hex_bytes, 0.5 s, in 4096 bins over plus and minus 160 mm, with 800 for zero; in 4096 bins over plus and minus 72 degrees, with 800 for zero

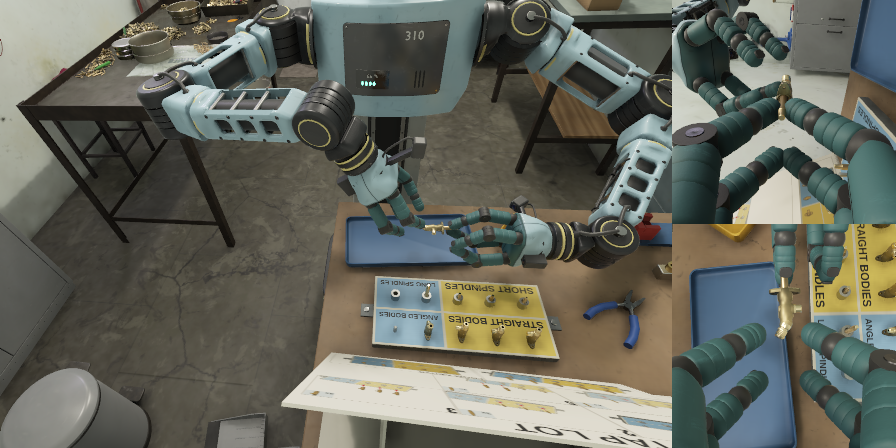R 92 433 405, 55 83 -7, -12 0 -99, 21, tips 19 -19 131, 19 19 131, -19 19 131, -19 -19 131. L 170 456 376, -100 -1 9, -1 100 5, 0, tips 19 7 131, 19 -9 132, -19 -6 130, -19 5 130. Base. Camera 567, -4 74 67, 100 6 0

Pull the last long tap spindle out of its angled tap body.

7F081187182B81B801CF7800800800800800800800800800800800800800800800800800800FFF800800800800800800800800800800800800800800800
